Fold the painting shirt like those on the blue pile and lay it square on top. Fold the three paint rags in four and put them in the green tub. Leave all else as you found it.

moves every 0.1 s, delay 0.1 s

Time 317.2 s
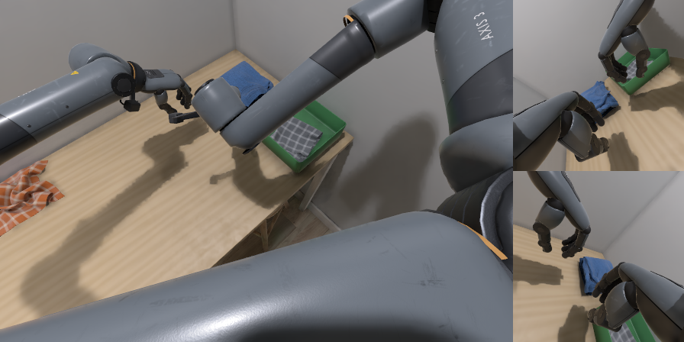C563 R481626348503600507496493600020t517528624i525565625m506565625r486566621e561536328 L448626363503600507426507433020t517472623i525435624m506435625r486435621e388567265

B500500511
B500500512
B500500513
B500500514
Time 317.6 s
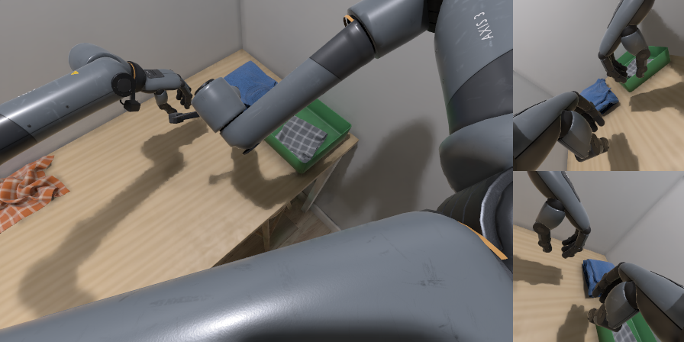C563 R481626348503600507496493600020t517528624i525565625m506565625r486566621e561536328 L448626363503600507426507433020t517472623i525435624m506435625r486435621e388567265

B500500515
B500500516
B500500516
B500500517
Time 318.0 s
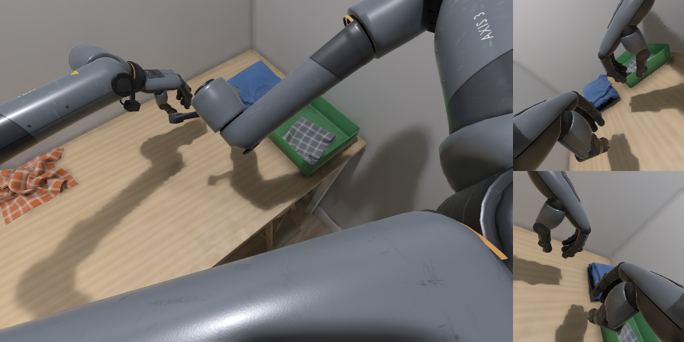C563 R481626348503600507496493600020t517528624i525565625m506565625r486566621e561536328 L448626363503600507426507433020t517472623i525435624m506435625r486435621e389567266

B500500517
B500500518
B500500518
B500500518
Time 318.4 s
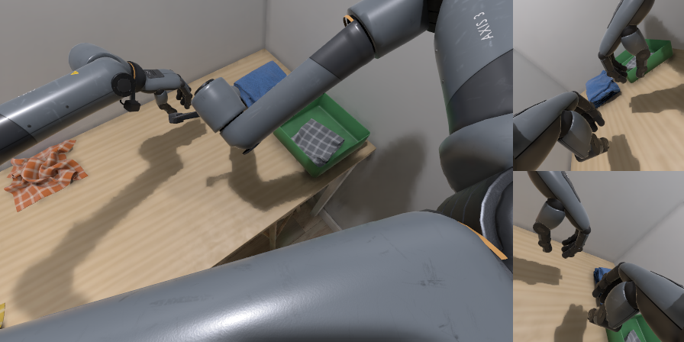C563 R481626348503600507496493600020t517528624i525565625m506565625r486566621e561536328 L448626363503600507426507433020t517472623i525435624m506435625r486435621e388567265

B500500517
B500500517
B500500517
B500500516
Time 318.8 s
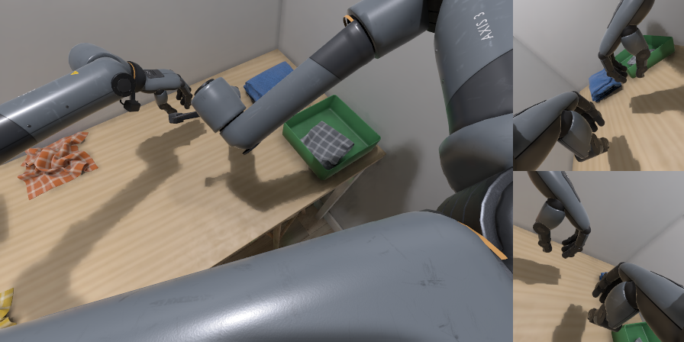C563 R481626348503600507496493600020t517528624i525565625m506565625r486566621e561536328 L448626363503600507426507433020t517472623i525435624m506435625r486435621e388567265

B500500515
B500500514
B500500513
B500500511
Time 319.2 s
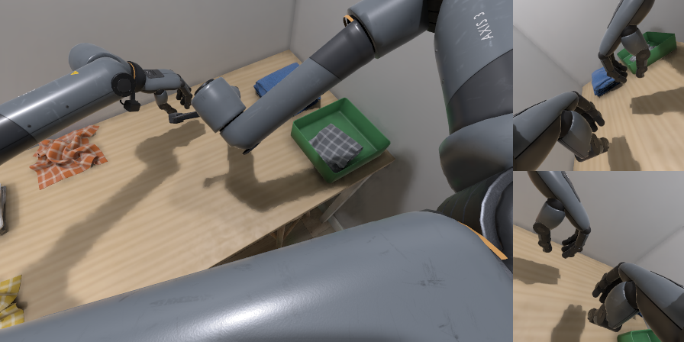C563 R481626348503600507496493600020t517528624i525565625m506565625r486566621e561536328 L448626363503600507426507433020t517472623i525435624m506435625r486435621e388567265

B500500510
B500500509
B500500507
B500500505
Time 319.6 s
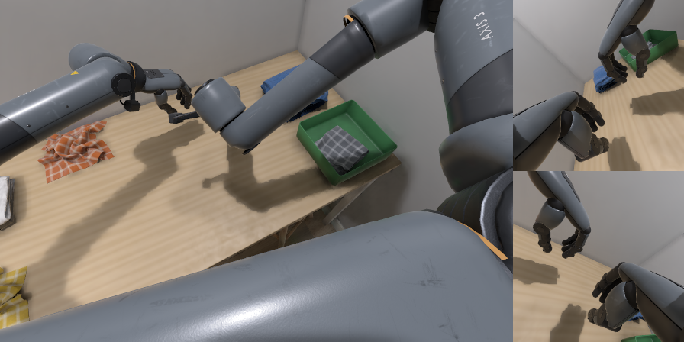C563 R481626348503600507496493600020t517528624i525565625m506565625r486566621e561536328 L448626363503600507426507433020t517472623i525435624m506435625r486435621e388567266

B500500504
hold
hold
B500500500
